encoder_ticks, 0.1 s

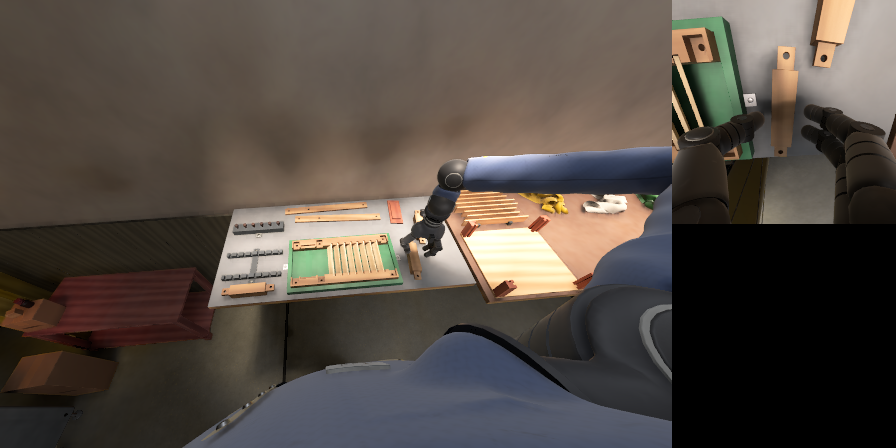R joints 83 74 -110 123 -69 -16 -117, 513 -466 79, 0 0 -100, -30 -95 0, 50, tips 0 -37 176, 15 35 178, -15 35 178. Torso joints 927. Base. Head -15 50. Camera 129 -30 838, 61 -16 -77, -26 -97 0
2994,2890,802,3443,1267,1865,722,50,0,-37,176,15,35,178,-15,35,178,927,0,0,2048,1876,2622

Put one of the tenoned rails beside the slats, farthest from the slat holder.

2989,2887,801,3440,1272,1862,720,50,0,-38,176,15,35,178,-15,35,178,927,0,0,2048,1876,2622
